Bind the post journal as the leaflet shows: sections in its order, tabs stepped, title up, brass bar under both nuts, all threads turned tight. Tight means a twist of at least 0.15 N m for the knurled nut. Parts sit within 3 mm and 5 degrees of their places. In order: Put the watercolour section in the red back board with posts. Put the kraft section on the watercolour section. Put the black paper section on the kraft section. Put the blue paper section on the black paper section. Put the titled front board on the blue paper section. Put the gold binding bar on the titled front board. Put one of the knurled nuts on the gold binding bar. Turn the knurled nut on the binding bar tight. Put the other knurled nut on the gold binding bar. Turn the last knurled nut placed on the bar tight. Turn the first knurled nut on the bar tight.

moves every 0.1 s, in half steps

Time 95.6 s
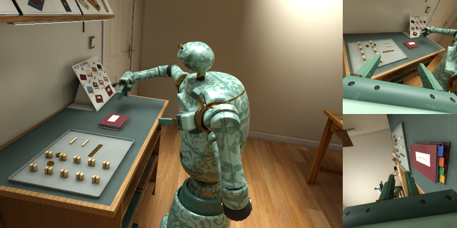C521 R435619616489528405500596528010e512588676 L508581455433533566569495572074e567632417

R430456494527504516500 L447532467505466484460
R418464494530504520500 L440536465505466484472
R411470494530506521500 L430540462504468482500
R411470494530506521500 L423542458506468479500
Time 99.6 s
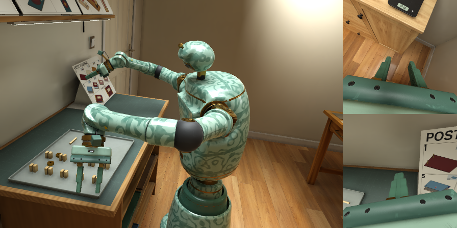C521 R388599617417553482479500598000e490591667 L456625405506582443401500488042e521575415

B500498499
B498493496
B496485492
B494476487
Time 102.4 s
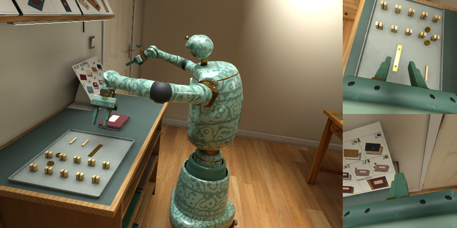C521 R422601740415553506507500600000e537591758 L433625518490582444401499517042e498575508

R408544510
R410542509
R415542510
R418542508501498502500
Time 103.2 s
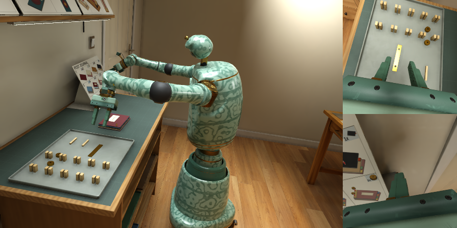C521 R388619743415553505506500600000e507600740 L433625518490582444401499517042e498575508

R454526488
R470516474
R484506465
R494500462
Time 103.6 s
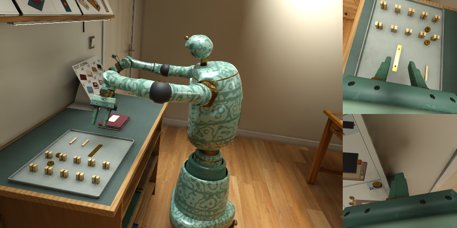C521 R381623737415553505506500600000e500601733 L433625518490582444401499517042e498575508

R498498463
R499498458
R498498450
R496498444
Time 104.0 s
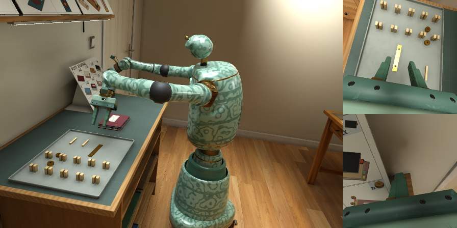C521 R380623728415553505506500600000e499601731 L433625518490582444401499517042e498575508

R495498442
R495498442
R497498440
R498498444
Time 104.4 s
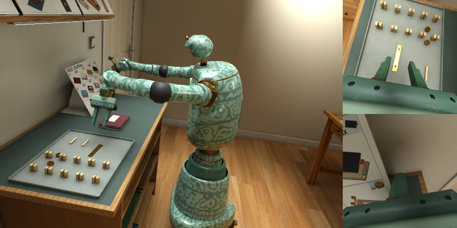C521 R379623717415553505506500600000e496602728 L433625518490582444401499517042e498575508

R499498466
hold
R502498499
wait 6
R501498491
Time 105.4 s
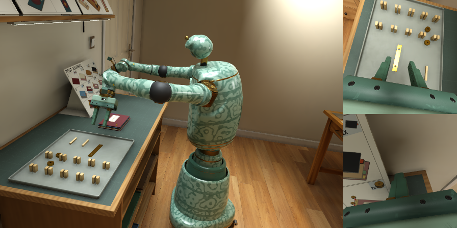C521 R379623712415553505506500600000e496602727 L433625518490582444401499517042e498575508

R501498477
R499498458
R497498446
R496498438
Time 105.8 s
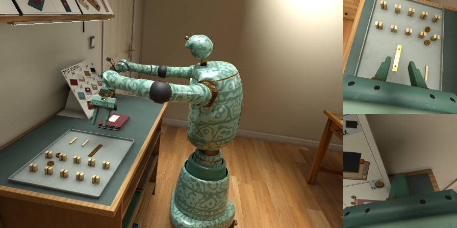C521 R379623704415553505506500600000e494602724 L433625518490582444401499517042e498575508

R497498434e480492471
R496498432e480480471
R496498432e480472471
R496498438e479474469
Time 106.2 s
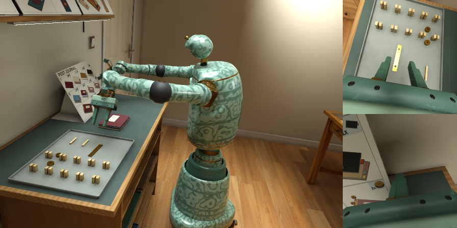C521 R378623690415553505506500600000e490599718 L433625518490582444401499517042e498575508

R498498444e482478470
R499498452e487480475
R499498465e489480479
R499498477e492484484
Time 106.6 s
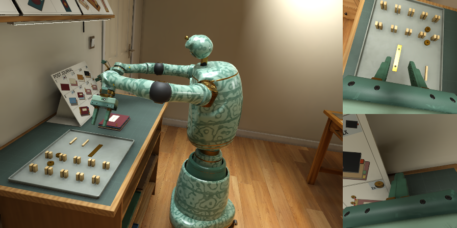C521 R377623679415553505506500600000e487594712 L433625518490582444401499517042e498575508

R504496486e496488495
R517490507
R532480525
R553468525
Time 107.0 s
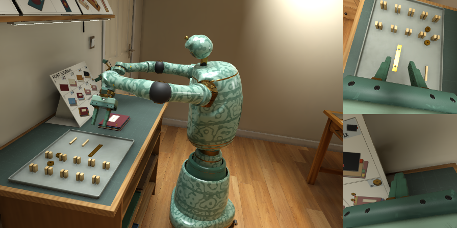C521 R379622679415553505506500600000e488592716 L433625518490582444401499517042e498575508

R568458513
R571454505
R568458502
R543472502
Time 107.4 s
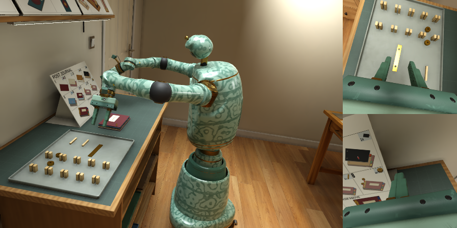C521 R395612682415552505506500600000e495586728 L433625518490582444401499517042e498575508

hold
hold
hold
R503498501 L501528489e499508498
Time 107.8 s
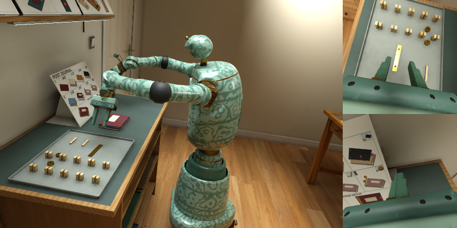C521 R396611682415553505506500600000e496586729 L433625518490582444401499517042e498575508

L499560479e501514496
L497574473500502500500e502522493
L498572475e500528494
L499566477
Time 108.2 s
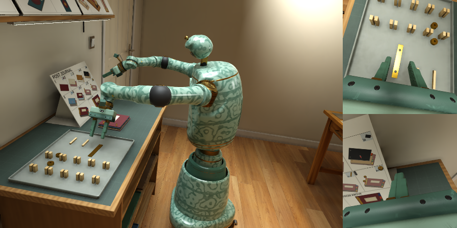C521 R396611682415553505506500600000e496586729 L432640513490582443402500518042e498579507

L499560479500502500500
L499550484
R502498499 L498538488
L500520494
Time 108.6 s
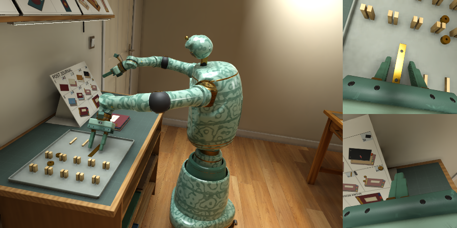C521 R397611682415553505506500600000e496586729 L432651509490582443402500518042e498585506

hold
hold
hold
L502502499500500500460
L502502499500500500460
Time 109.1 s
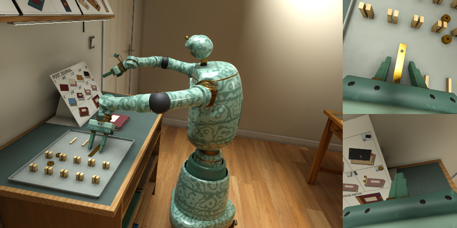C521 R397611682415553505506500600000e496586729 L432652509489582443402500518041e498585506

L502502499502500499460
hold
hold
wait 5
L499488503500502500500
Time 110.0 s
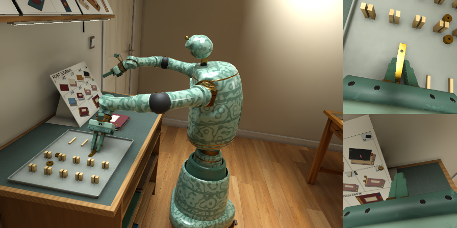C521 R397611682415553505506500600000e496586729 L432652509490582444402500518017e498585506

L497460505500508500500
L497446516502518499500
L497456528502528499500
L494472538504534499500
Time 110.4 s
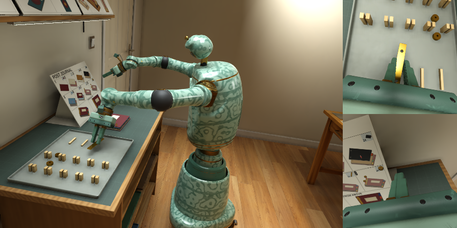C521 R397611682415553505506500600000e496586729 L431643512483583446405500531017e500582505

L493480542504536499500
L496484546504536499500
L498486549504534499500
L499486553503534497500
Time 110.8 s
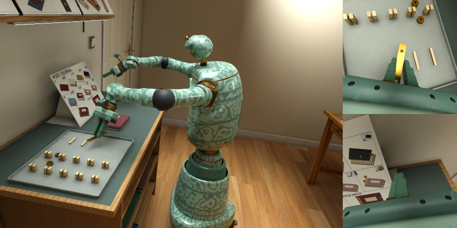C521 R397611682415553505506500600000e496586729 L429640522471584455417500555017e502580503

L500486555503536497500
L501488559502536499500
L504488562503536501500
L507490563503536501500
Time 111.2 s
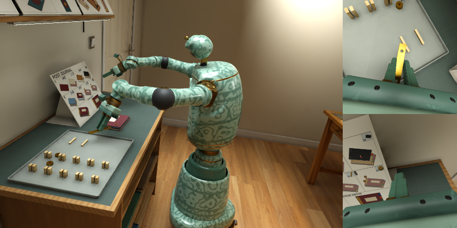C521 R397611682415553505506500600000e496586729 L429638533462585464432501573017e502580504

L507490563503534501500
L507492563501534502500e492492509
L506494561501536502500
L505494559501536502500
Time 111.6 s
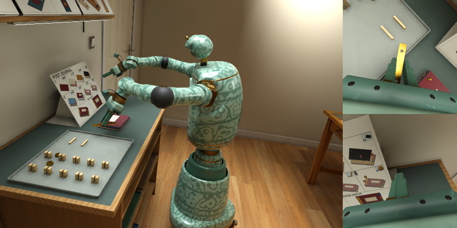C521 R397611682415553505506500600000e496586729 L430636549452585478457499590017e501578505

L505496559501536502500
L505496558499536504500
L506496555499536504500
L506498551499534504500
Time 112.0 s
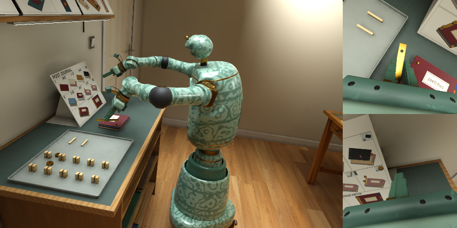C521 R397611682415553505506500600000e496586729 L431635562446584491483499599017e499579506

L505500547499534504500
L504508543499534504500
L505522534499534504500
L503524522501526504500
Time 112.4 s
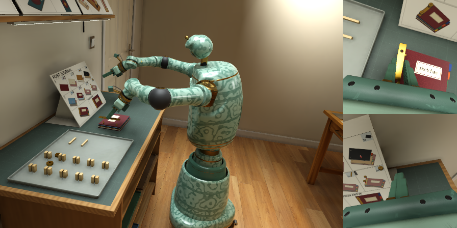C521 R397611682415553505506500600000e496586729 L431638571443582505509500600017e498582506

L503512509501512502500
hold
hold
hold
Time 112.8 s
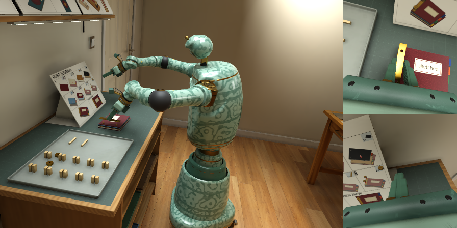C521 R397611682415553505506500600000e496586729 L432639572443582508514500599017e499583506

L500502500
L501506502
L499508504
L499508504e494498506
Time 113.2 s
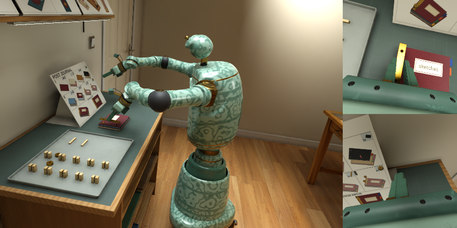C521 R397611682415553505506500600000e496586729 L431641573443582508514500599017e498583507

L501508504e497496503
L502508506
L501508504
L501508502
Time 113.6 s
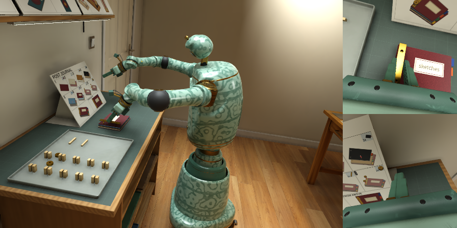C521 R397611682415553505506500600000e496586729 L431643574443582508514500599017e497583507

L500508500
L502508499500498500500
L502508499
L502512499
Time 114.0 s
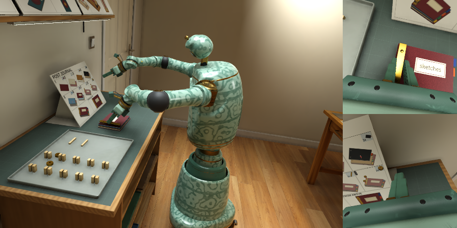C521 R397611682415553505506500600000e496586729 L431645574443582508513500599017e497584508

L500512500
L499508503
L498504501
L497504499
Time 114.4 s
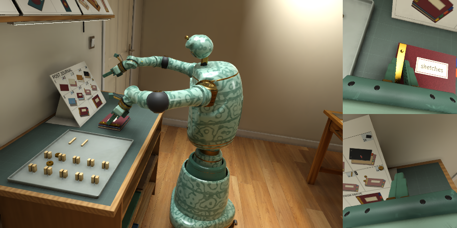C521 R397611682415553505506500600000e496585729 L431647574443582507513500599017e496585508

L499504496
L503504495
L505504496
L504504501
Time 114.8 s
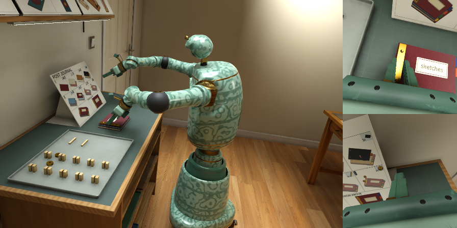C521 R397611682415553505506500600000e496586729 L431647574443582508513500599017e497586508

hold
L500502500
hold
hold
L500498500500500500500
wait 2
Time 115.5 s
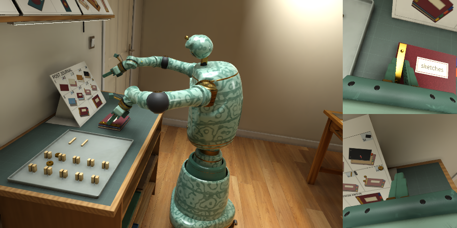C521 R397611682415553505506500600000e496586729 L431647574443582508513500599017e497586508

hold
R517484488499488498500 L502500499500500500527
R535474473501476496500
R551484464501470496500
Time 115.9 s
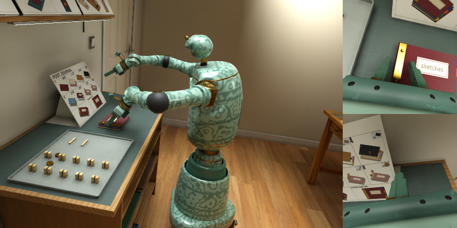C521 R402608679416554496495500600000e498584731 L431647574443582508513500599044e497586508

R559502455500466494500 L500494500
R567512448498464494500 L499470498501496497500
R575518441499464496500 L498446494503490495500
R582522437501464496500 L497450484505480490500
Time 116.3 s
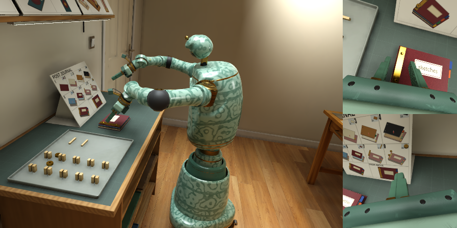C521 R417611667422557474469500595000e503586738 L431639573445583506508498600044e497583508

R586524435501464496500e519506519 L492468475506472485500
R586526435499464498500e518508517 L488482470507468483500
R584528436500464500500e515514514 L487488468508466485500
R586530437500464500500e512516511 L489492466508466485500
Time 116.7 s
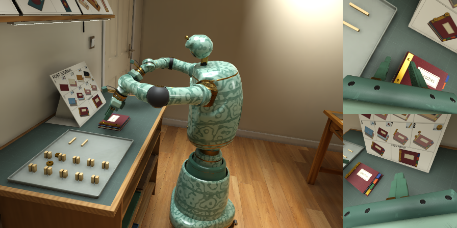C521 R435617653432558455445500584000e507588741 L428636566454589498483493598044e496580509

R587528439500464500500 L488492464509468482500
R583528440500466500500 L487492462509468482500
R578524444500468500500 L487490460508466485500
R570520451500470500500 L484490459508466485500
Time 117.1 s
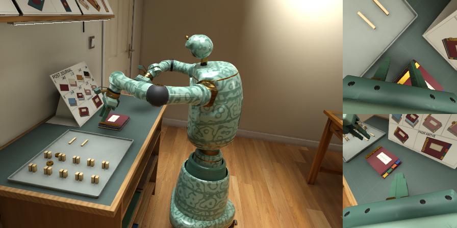C521 R452622641444557440427499568000e508592742 L425634557467594495458490590044e496579510

R557514462500476500500 L484492459508468485500
R532508477500486500500 L484494459507468483500
L483494457507468483500
L482494458508466485500
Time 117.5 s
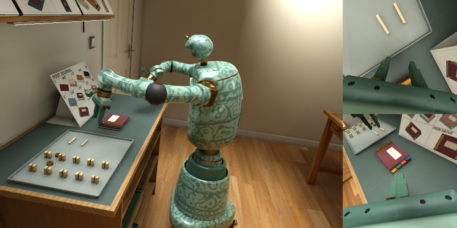C521 R458624637449557436421499562000e507593742 L422633548481598494436492576044e494578512

L482494458509466484500
L483494457509468482500
L483492457507468483500
L482490460508466485500
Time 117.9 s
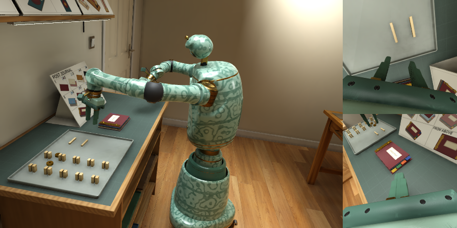C521 R458624637449557436421499562000e507593742 L418632539494600498418497557044e490578516

L486488465508470487500
L492492477504482492500
hold
hold
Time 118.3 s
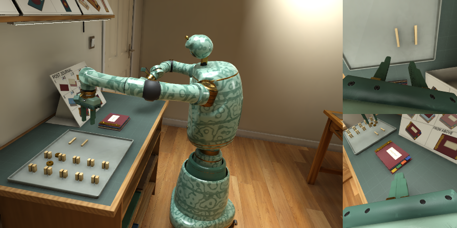C521 R458624637449557436421499562000e507593742 L416630535499600501412499547044e488577520

hold
B501503500
B504512500
R501498497 B509524500
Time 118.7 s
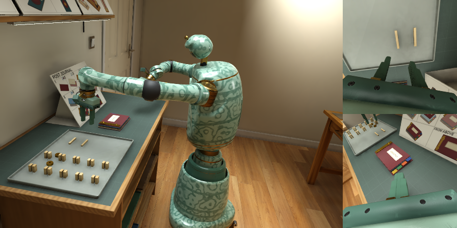C521 R457623635449557436421499562000e507593740 L415630532499600500412499547044e487577518

B513536500
B516545500
B518549500
B519551500
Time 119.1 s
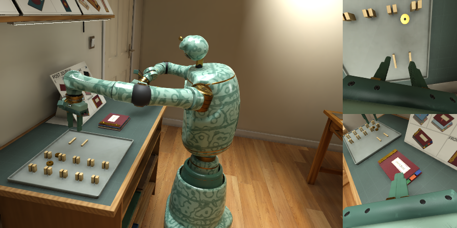C521 R448623615449557436421499562000e499593722 L407630512499600500412499547044e479577500

B517549500
B515543500
B512534500
B508522500
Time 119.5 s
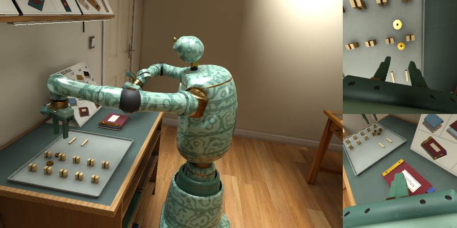C521 R441623598449558436421499562000e491593704 L399631495499600500412499547044e472577482

B504510500
hold
hold
hold
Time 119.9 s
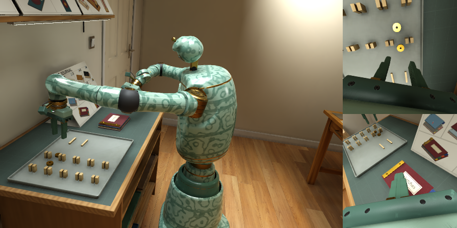C521 R441623597449557436421499562000e490593701 L399630494499600500412499547044e470577479

hold
R503530501 L503506501500484500500
R504562505 L503510503500470500500
R504576505499498498500 L503514501499464498500
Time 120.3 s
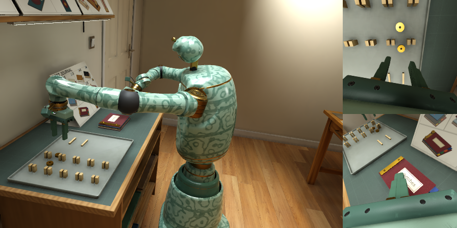C521 R441632597450557436421500561000e491597701 L399632494499600500406499534044e470578479

R505572503 L503516501499464498500
R505546503500500500500 L504518501500464500500
R503516501 L504522501502464499500
L504534501502468499500
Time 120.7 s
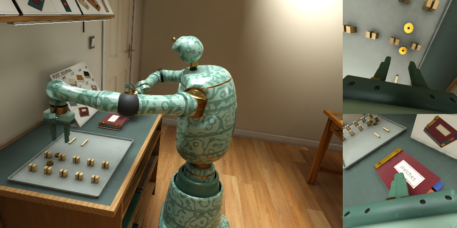C521 R441640598450558435421500561000e492604701 L400637494500600500400500507044e470581479

L503544501500472500500
L502530499500482500500
hold
hold
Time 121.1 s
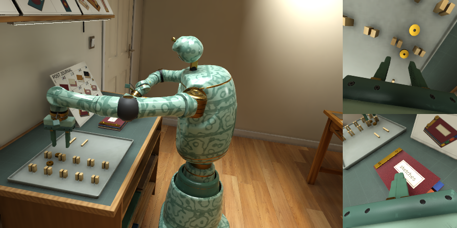C521 R441640598450558435421500561000e492604701 L400642494500600500400500496044e471584478

hold
hold
hold
R500498500
R499498498
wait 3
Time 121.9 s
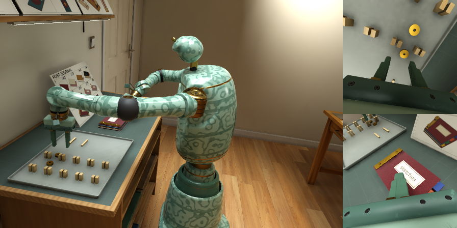C521 R441640597450558435421500561000e492604701 L400642494500600500400500496044e471584478

R503516501e502506499 L493526492
R501530502e504514499 L486552484
R500522500e502512499 L489554485
Re500504500 L496538493
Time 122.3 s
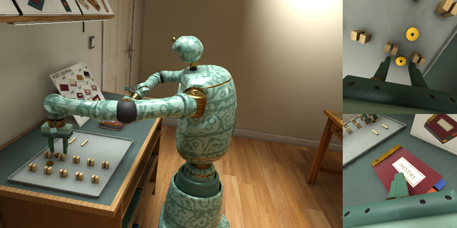C521 R441644598450558435421500561000e492606701 L398651492500600500400500496044e469589480

L499520498
R502498499501502502500
R500500500
hold
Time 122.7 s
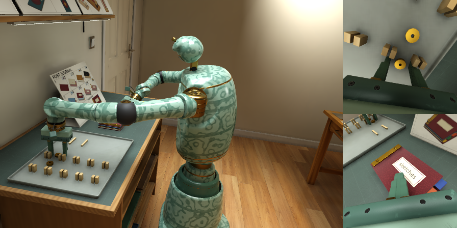C521 R441644597449557436421499562000e492606701 L398653492500600500400500496044e469590481

hold
hold
R500502500
R500508500
R502510499
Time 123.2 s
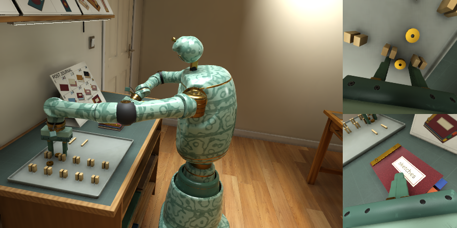C521 R441646597449557436421499562000e493607701 L398653492500600500400500496044e469590481

hold
hold
hold
R500504500 L500502500500500500460
R500508500 L500502500500500500460
